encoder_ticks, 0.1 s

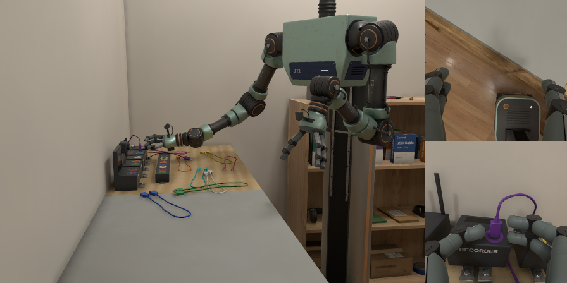R joints -8 35 72 93 26 29, 533 -620 888, 84 -53 -11, -51 -84 19, 27, tips 0 -22 129, 12 21 131, -12 22 131. L joints -9 -1 136 -1 -102 89, 415 235 950, 41 0 -91, 0 -100 0, 126, tips 0 75 145, 12 -74 147, -12 -74 147. Torso joints 772. Base. Camera 1347 1128 1228, -55 -81 -17, -83 56 -1
1954,2448,2869,3109,2348,2382,27,0,-22,129,12,21,131,-12,22,131,1941,2033,3596,2034,882,3060,126,0,75,145,12,-74,147,-12,-74,147,772,0,0,2048

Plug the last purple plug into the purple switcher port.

1901,2520,2915,3170,2271,2396,27,0,-22,129,12,21,130,-12,22,131,1941,2032,3595,2033,883,3060,126,0,75,145,12,-74,147,-12,-74,147,772,0,0,2048
